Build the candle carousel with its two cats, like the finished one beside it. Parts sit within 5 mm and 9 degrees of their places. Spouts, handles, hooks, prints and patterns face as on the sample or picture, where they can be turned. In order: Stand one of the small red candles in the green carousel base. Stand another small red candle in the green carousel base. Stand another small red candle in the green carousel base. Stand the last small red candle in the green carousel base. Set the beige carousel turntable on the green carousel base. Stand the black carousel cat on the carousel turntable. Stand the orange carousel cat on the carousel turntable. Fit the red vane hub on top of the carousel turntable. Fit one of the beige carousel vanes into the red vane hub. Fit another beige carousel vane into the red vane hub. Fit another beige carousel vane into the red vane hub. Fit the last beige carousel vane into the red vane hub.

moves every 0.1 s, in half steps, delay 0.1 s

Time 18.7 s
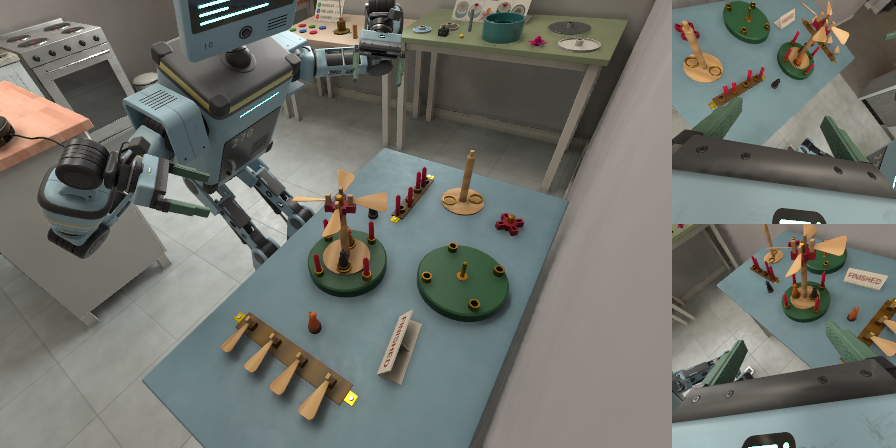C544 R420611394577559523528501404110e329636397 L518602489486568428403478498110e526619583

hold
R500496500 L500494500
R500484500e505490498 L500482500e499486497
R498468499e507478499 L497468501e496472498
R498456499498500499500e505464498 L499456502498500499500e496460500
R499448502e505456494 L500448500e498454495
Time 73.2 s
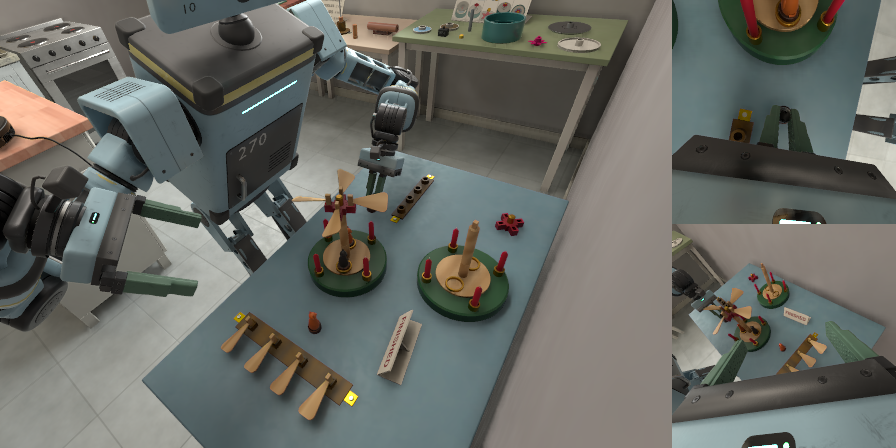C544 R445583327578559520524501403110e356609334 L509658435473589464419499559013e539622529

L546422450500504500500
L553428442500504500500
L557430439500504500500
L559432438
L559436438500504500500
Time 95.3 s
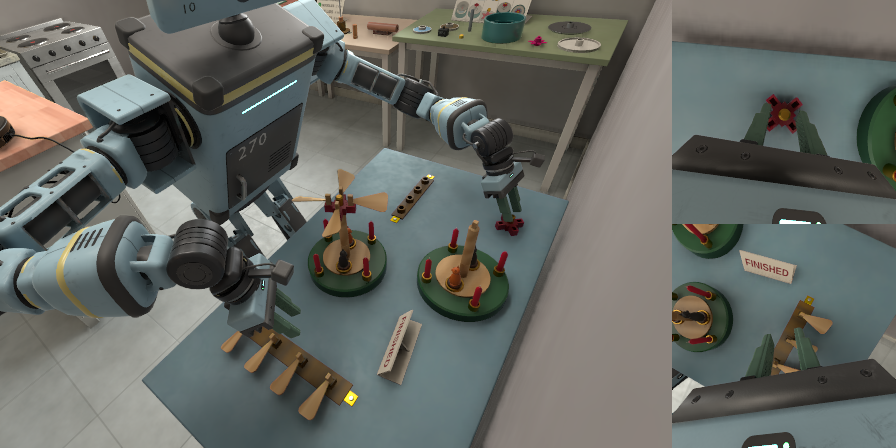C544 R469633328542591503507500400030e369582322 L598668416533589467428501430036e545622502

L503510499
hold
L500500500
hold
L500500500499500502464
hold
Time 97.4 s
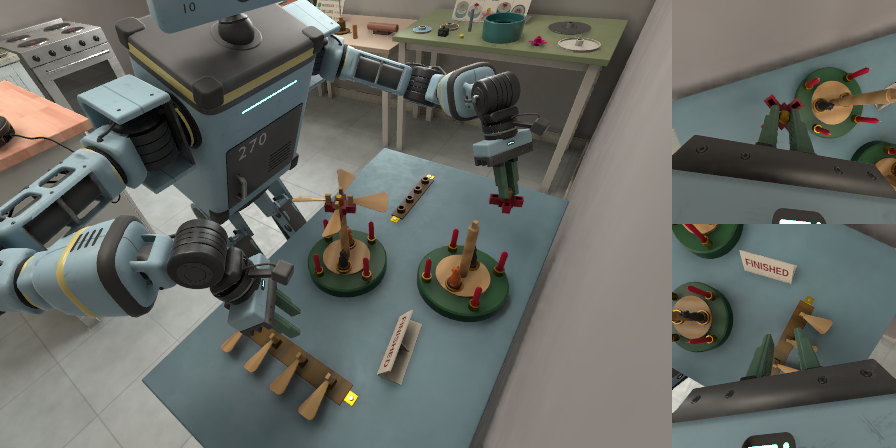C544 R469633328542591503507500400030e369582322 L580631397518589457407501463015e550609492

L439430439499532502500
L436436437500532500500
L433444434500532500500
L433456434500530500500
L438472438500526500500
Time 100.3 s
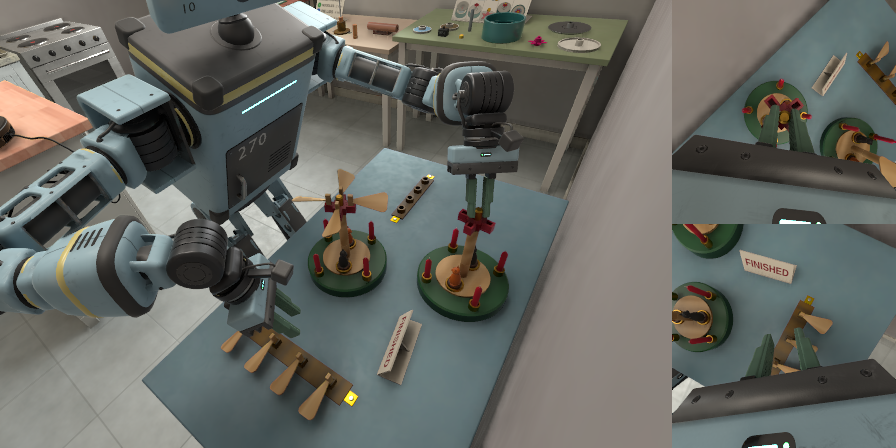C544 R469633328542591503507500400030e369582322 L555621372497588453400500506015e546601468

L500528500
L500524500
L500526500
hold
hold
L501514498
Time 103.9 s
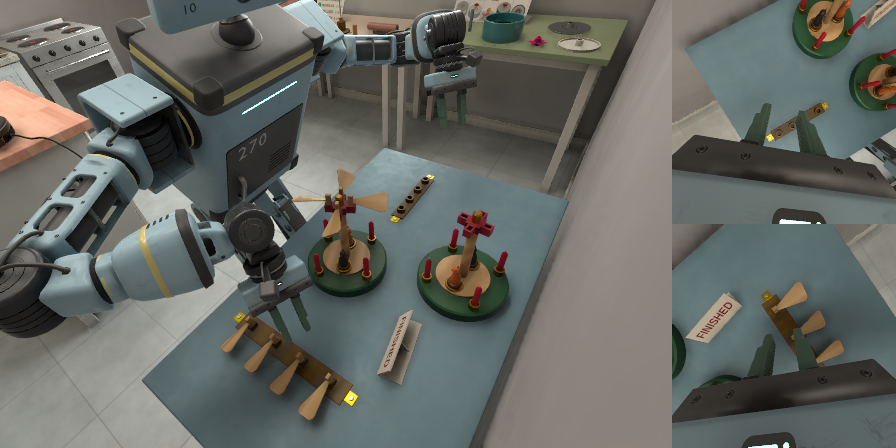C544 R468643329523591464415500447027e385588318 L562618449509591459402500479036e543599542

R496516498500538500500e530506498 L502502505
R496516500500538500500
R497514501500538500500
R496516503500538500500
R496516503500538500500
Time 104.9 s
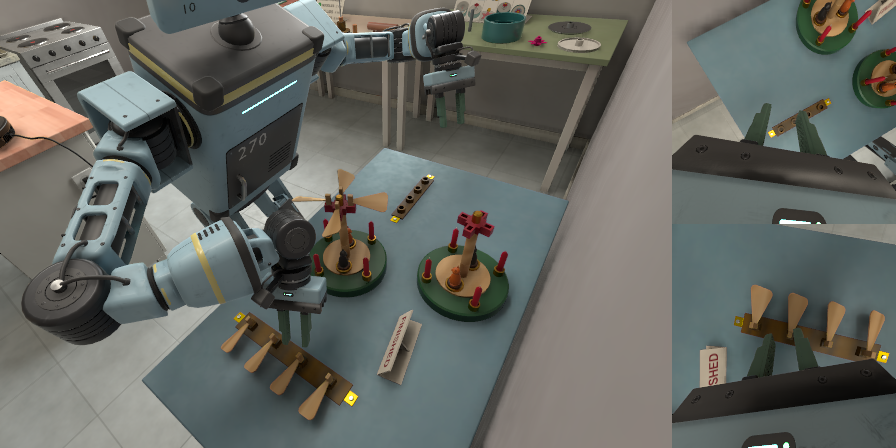C544 R465652329491591459402500522027e401596318 L562619453509591460403500477036e542597545

R497518501500536500500e521508504
R496518503500536500500e518512505
R495518502500532500500
R497520501500524500500
R498516499500514500500
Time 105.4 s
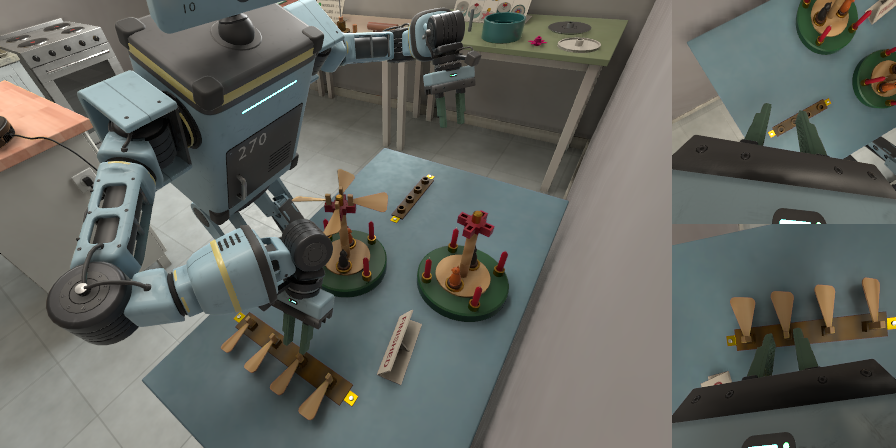C544 R464657329478591464415500553027e406599319 L562619453509591460403500478036e542597545

R498512499500506500500
hold
R500502500
hold
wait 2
R501510498
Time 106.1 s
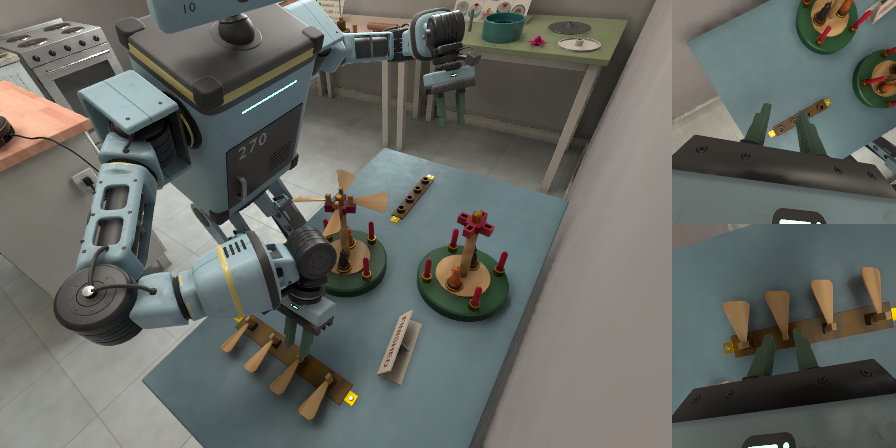C544 R464660329475591466419500559027e406600320 L562619453509591460403500477036e542597545

R499520497
R499526497
R497526496
R497524496
R499518497
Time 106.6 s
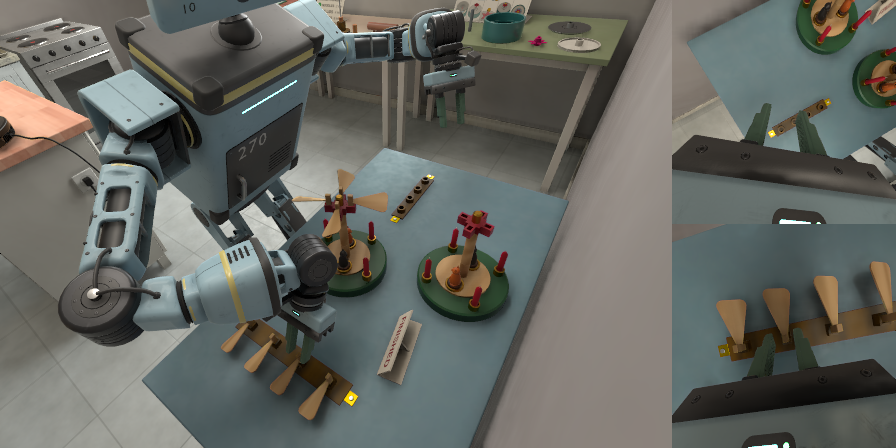C544 R464665328475591466419500558027e406602320 L562619453509591460403500477036e542597545

hold
hold
hold
R500500500502500501473
hold
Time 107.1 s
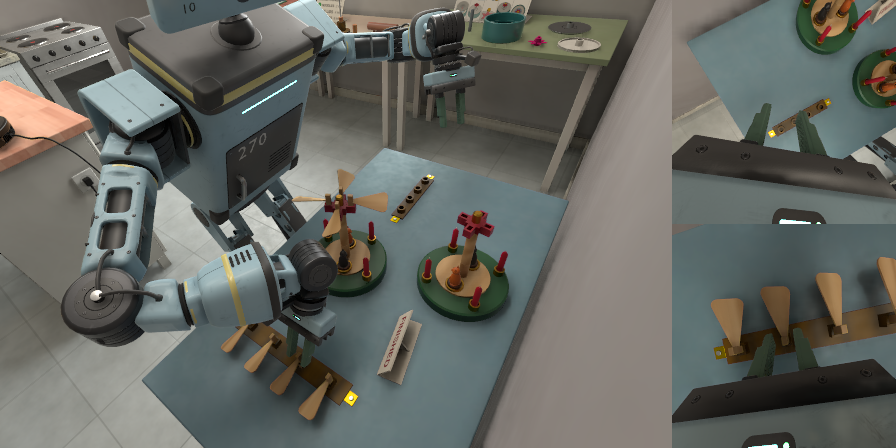C544 R464667328475591466419500558027e406603320 L562619453509591460403500477036e542597545

R500500500
hold
hold
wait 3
R500484500
R502466501
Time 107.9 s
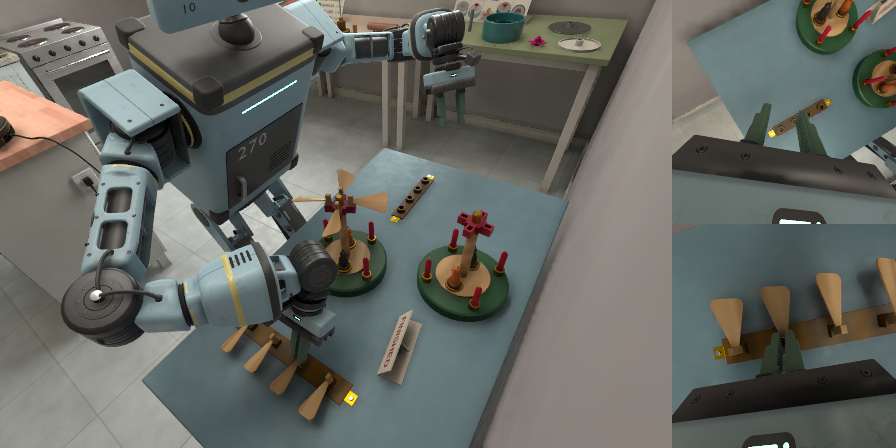C544 R464667328475591466419499558006e406603320 L562619453509591460403500477036e542597545

R507450504500498500500
R519442507500492500500
R543434518500480500500e539460495
R566430525498470499500e562436498
R575432530497466501500e571422503
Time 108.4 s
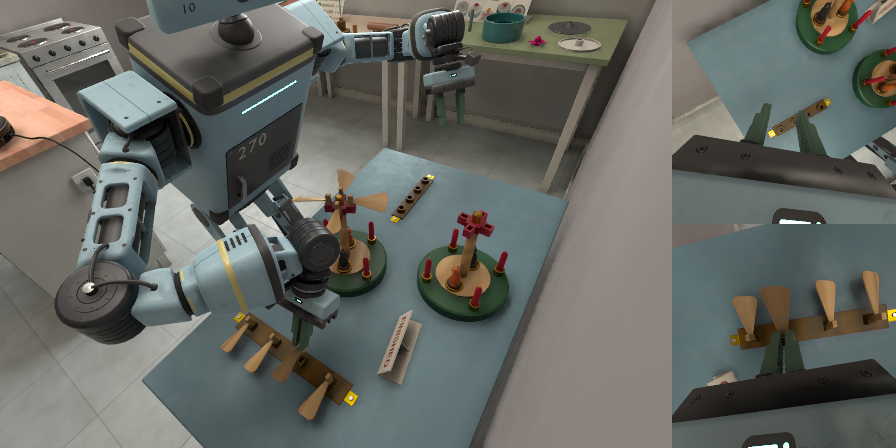C544 R469653330478591465415500552006e410597319 L562619453509591460403500477036e542597545

R576436531499464502500e571416510
R579440530500464500500e566428516
R581440531498464499500e561448521
R582444534498462499500
R582446534498462499500
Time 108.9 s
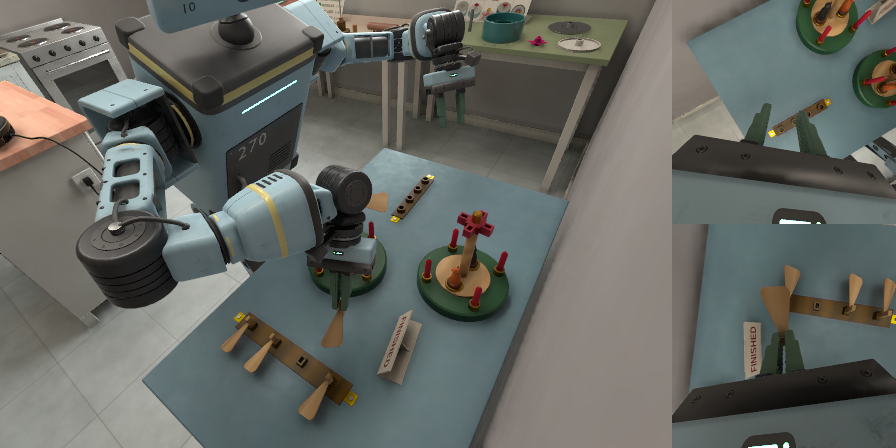C544 R490636338491590457402500520006e429578323 L562619453509591460403500477036e542597545

R584446533498462499500
R586450534498464499500
R587454536498464499500
R589456537498462499500
R589458537498462499500
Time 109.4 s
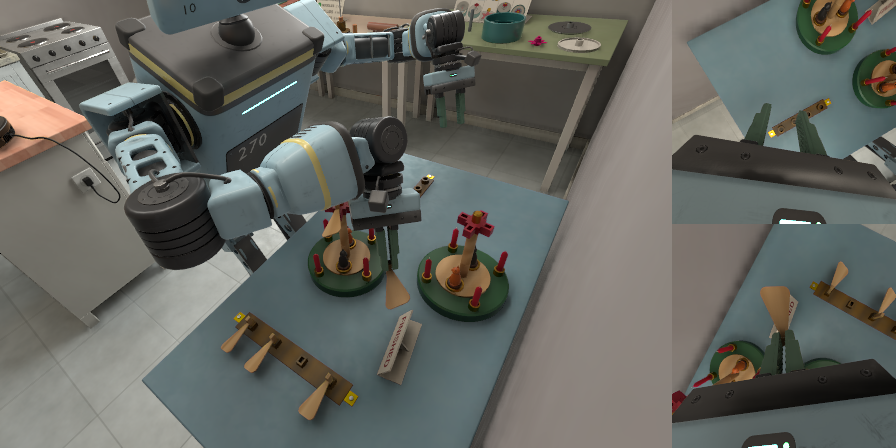C544 R513622348506589455401500485006e444571331 L562619453509591460403500477036e542598545

R589460537499464497500
R591464538499462497500e547478547
R592468539498462499500
R593472542499462497500
R593480542499464497500
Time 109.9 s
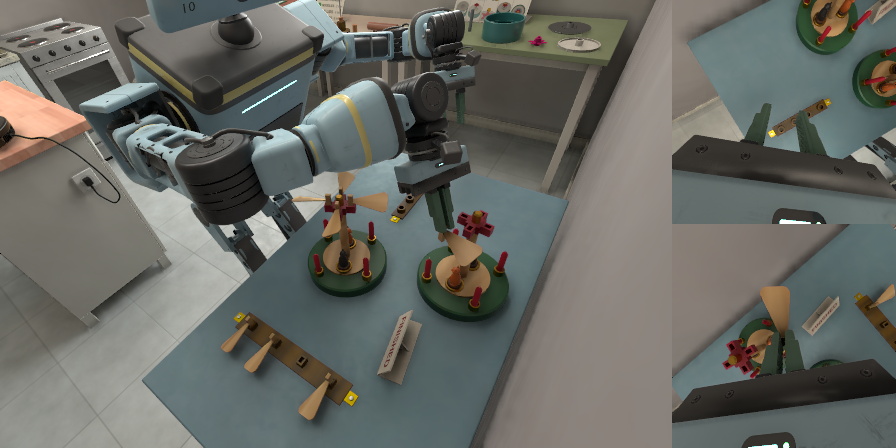C544 R536612357521589459411500454006e458565344 L562619453510591460403500477036e542597545

R588488539499466497500
R577498534499468497500
R551514522498478499500
R526524511498490499500
R508522502
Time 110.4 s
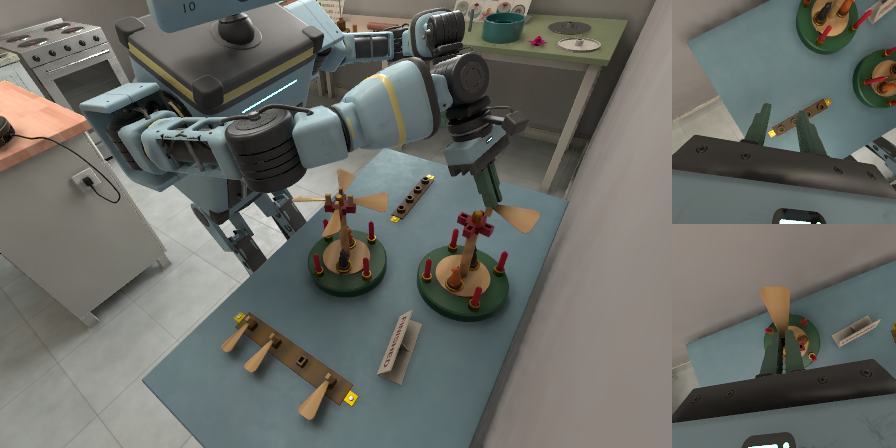C544 R560609368534588467431500428006e469566359 L562619453509591460403500477036e542597545

R501512498
R500506500
hold
hold
hold
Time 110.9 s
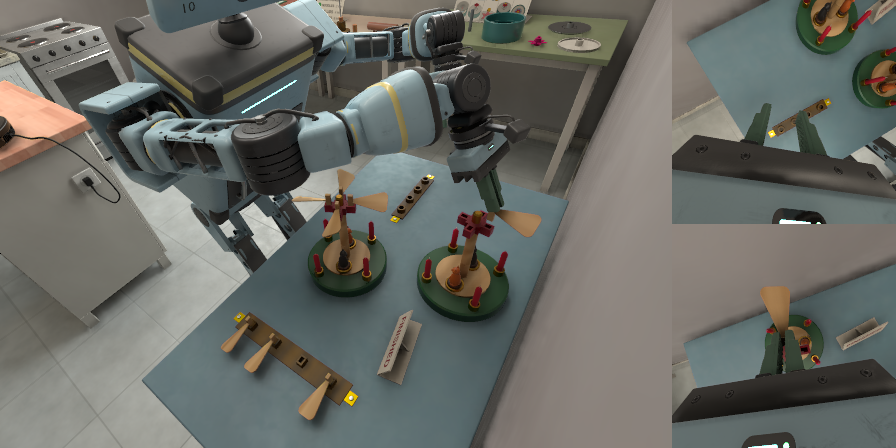C544 R561612369535588467432500427006e469568359 L562619453509591460403500478036e542597545

hold
R499508497502498501500
R499516497
R499518497
R500514500
R500512500
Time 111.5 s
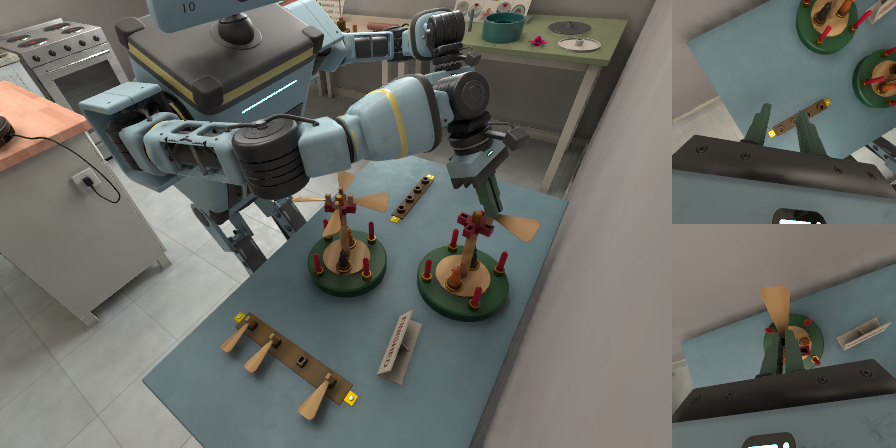C544 R561615368534588468432500426006e469570359 L562619453509591460403500477036e542597545

R500512500
R500512500
R500512500
R498510499
hold
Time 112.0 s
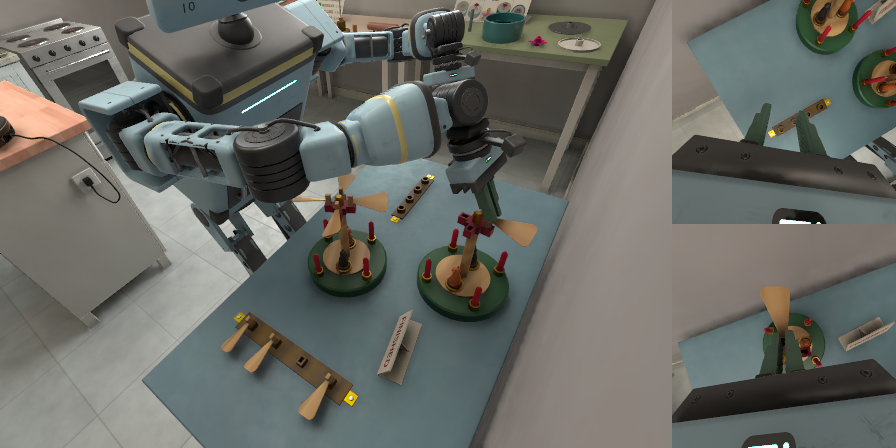C544 R561618369535588468432500426006e469571358 L562619453509591460403500477036e542597545

R500504500
hold
R500504500502500501500 L500500500
R501510498503500504500
R501516498504500505500
R500524500506500505500
R500528500505500507500
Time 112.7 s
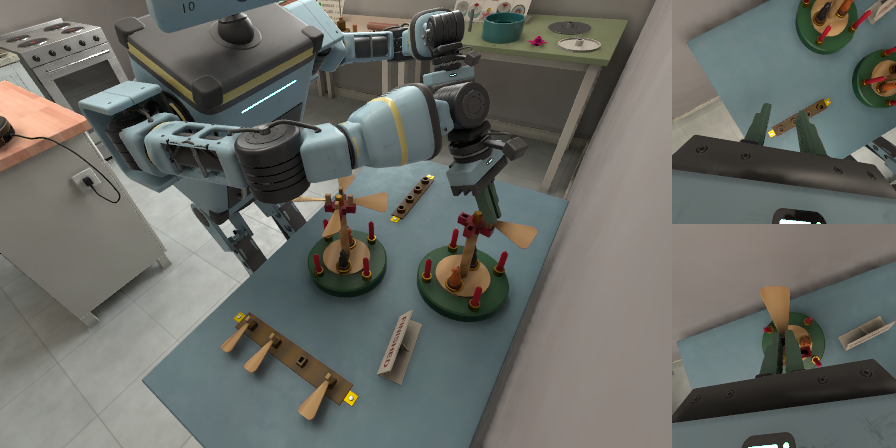C544 R561619368534589469432500426006e470572359 L562619453509591460403500478036e542597545

R500524500
R500526500
R500528500
hold
hold
R497508501490500493500
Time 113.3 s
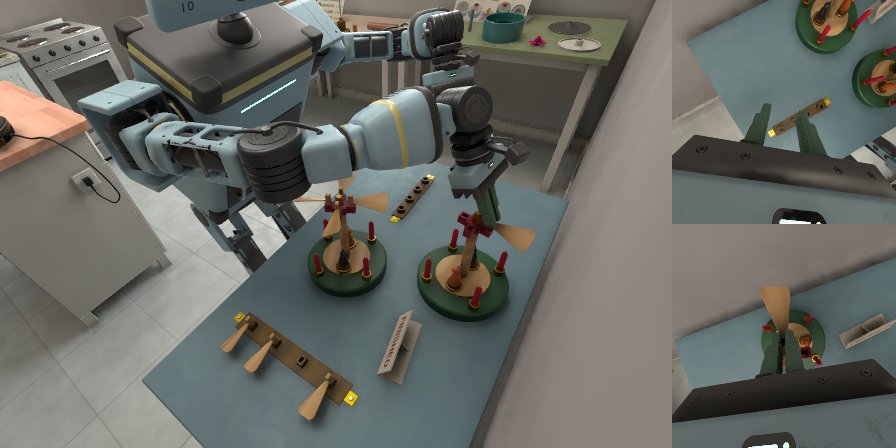C544 R561620368532590471432501426006e470573360 L562619453509591460403500477036e541597545

R496494503483500485500
R500494500495500493500
R503500499508500506500
R502502501509500509500
hold
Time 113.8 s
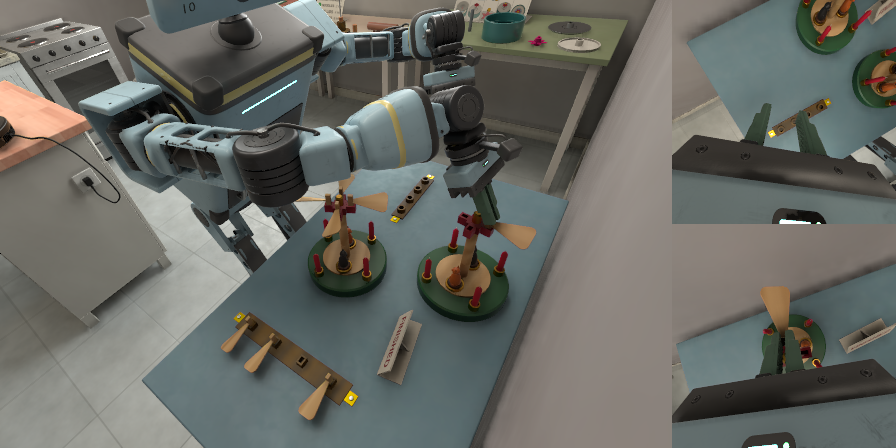C544 R561620368535588468432500426006e469572358 L562619453509591460403500477036e542597545

hold
hold
R498500499500500500522
hold
hold
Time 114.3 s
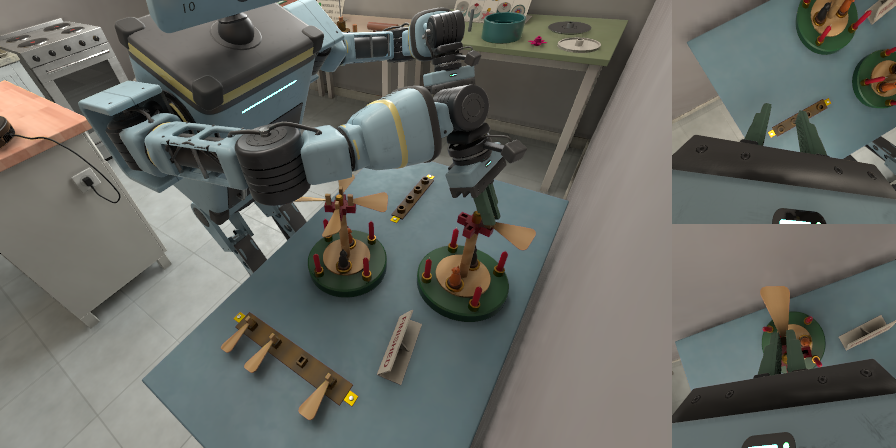C544 R560620369534589470432500426016e469572358 L562619453509591460403500477036e542597545

hold
hold
hold
R499482502
R495464502
R477450497500508500500
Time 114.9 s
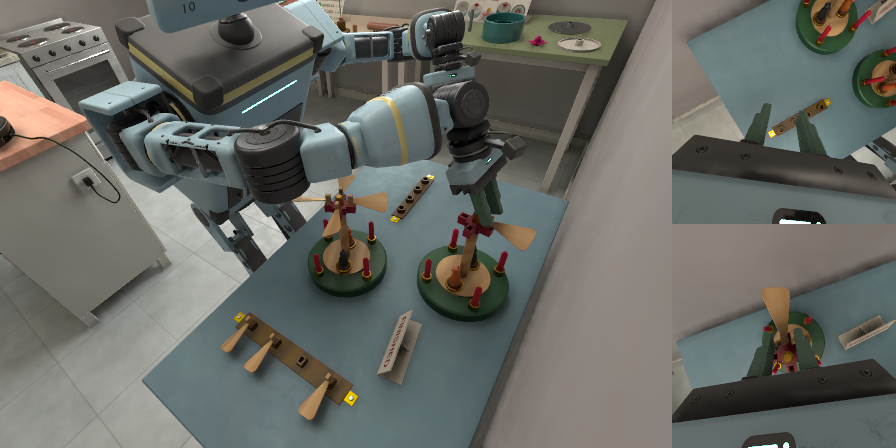C544 R560617369534589469432500426028e469572358 L562619453509591460403500477036e542597545

R458450485500516500500
R440472469502526501500
R429500454502534501500
R426518448502536501500
R425524449502536501500
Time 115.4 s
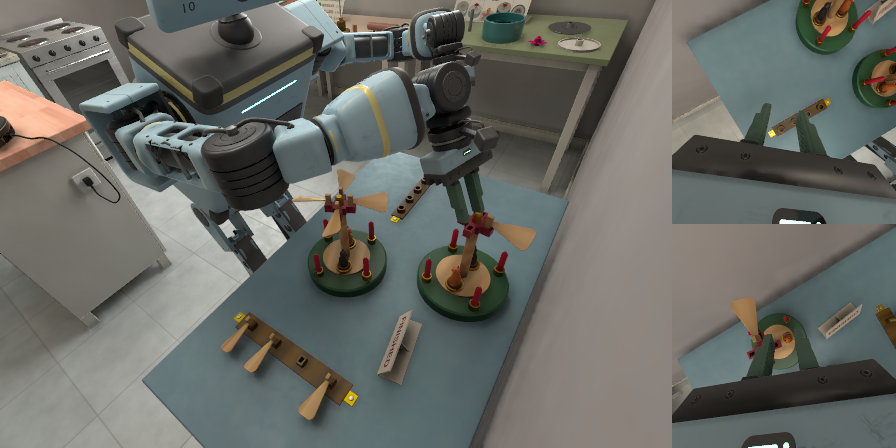C544 R546610361526589463418501443028e463566350 L562619453509591460403500478036e541597545

R425528449501538503500e460502456
R427530450501538503500
R426532452499536502500
R427536453500536500500
R429540454502538501500
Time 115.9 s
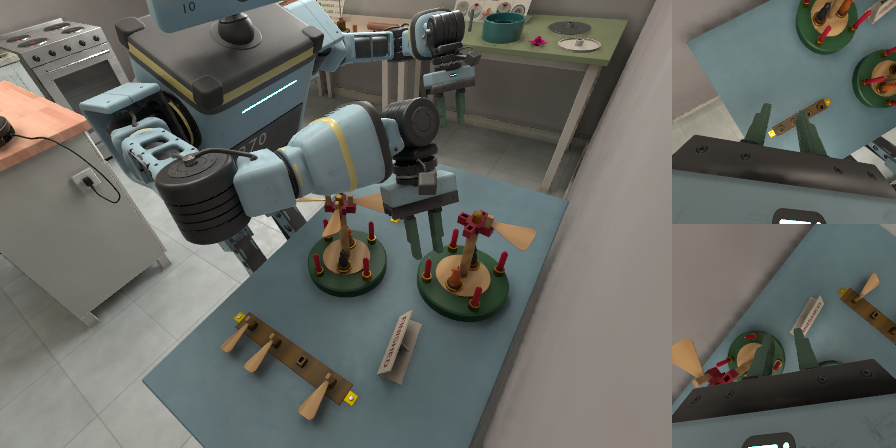C544 R525618347512589457403501475028e451568337 L562619453509591459403500478036e541597545

R431542455502536501500
R433544456502536501500
R432546458502536501500
R434550459502536501500
R435552457500538500500
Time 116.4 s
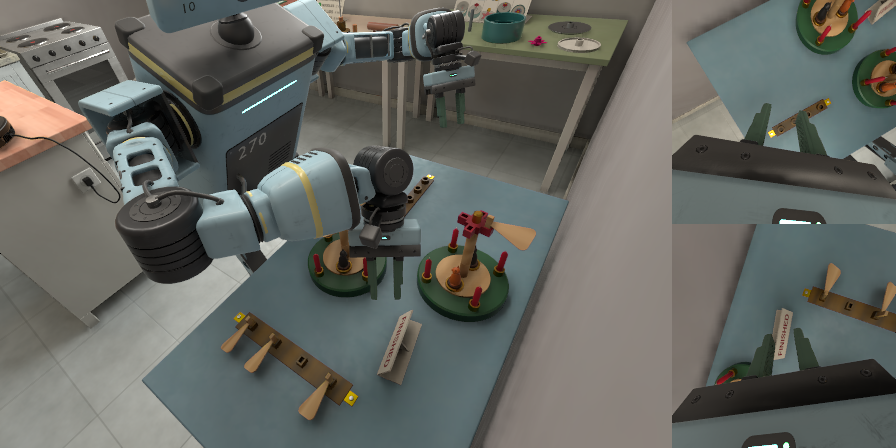C544 R506630335497590457400501509028e439575328 L562619453509591460403500478036e542597545

R435552460499538502500
R437554460502536501500e460522481
R439556461502536501500
R438558463500536500500
R443562466500532500500
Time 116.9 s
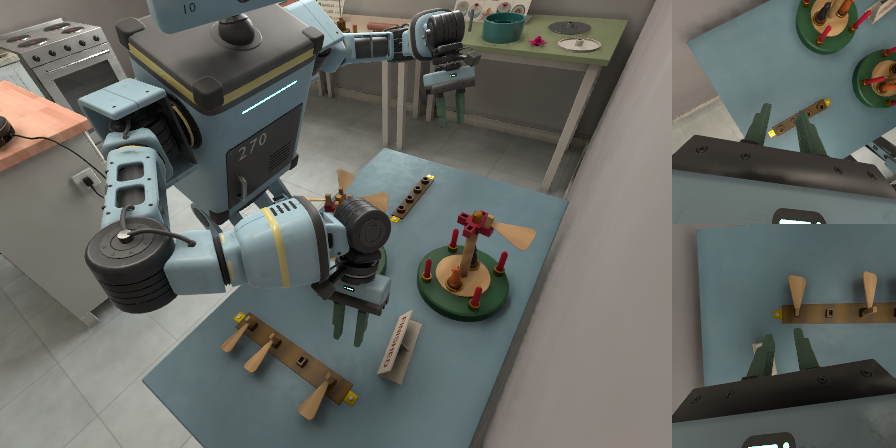C544 R489645324481590462410500544028e427582322 L562619453509591460403500478036e542597545

R452564471500526500500
R468552479500516500500
R486536488500508500500
R496520495
R498508499
